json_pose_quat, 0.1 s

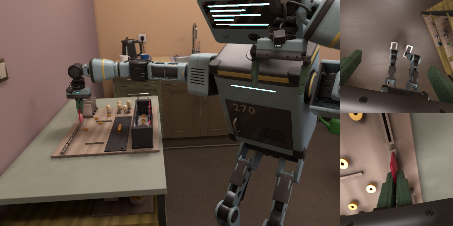R 377 -819 80, 3 -3 -100, 68 -73 4, 3. L 401 161 353, 0 0 -100, 0 -100 0, 110. Base. Camera 1127 391 546, -73 -60 -34, -63 78 -3
{"right": {"position": [0.377, -0.819, 0.080], "rotation": [0.020, 0.931, 0.364, 0.009], "gripper": 0.003}, "left": {"position": [0.401, 0.161, 0.353], "rotation": [0.001, 1.000, 0.000, 0.000], "gripper": 0.110}, "base": [0.000, 0.000, 0.000]}

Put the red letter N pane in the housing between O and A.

{"right": {"position": [0.377, -0.819, 0.086], "rotation": [0.021, 0.931, 0.365, 0.009], "gripper": 0.000}}
